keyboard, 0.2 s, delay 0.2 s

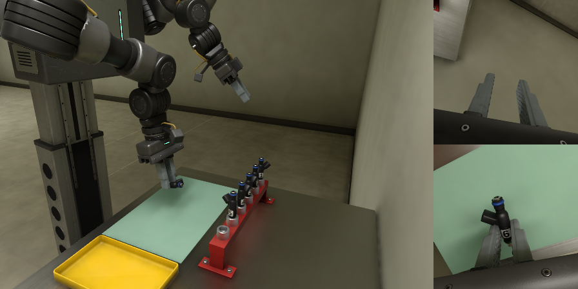R -114 362 670, 18 98 -6, -56 6 -82, 14. L 93 191 920, 61 79 -2, 14 -9 99, 31. Camera 438, 1 36 93, 100 -2 0

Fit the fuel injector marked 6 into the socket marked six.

R> d13 r11 s20 k4 q2 l7 x14
